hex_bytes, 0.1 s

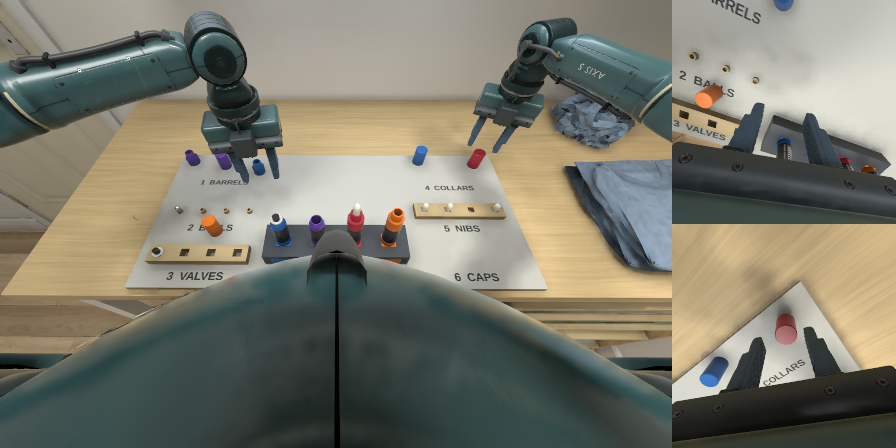R 349 406 487, 0 100 0, 90 0 -43, 46. L -143 355 343, 1 100 0, 99 -1 16, 46. Base. Head 0 57. Camera 485, 0 84 54, 100 0 0

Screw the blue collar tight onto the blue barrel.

80080080080080080095191B7C985A7FE808790951800800800800800
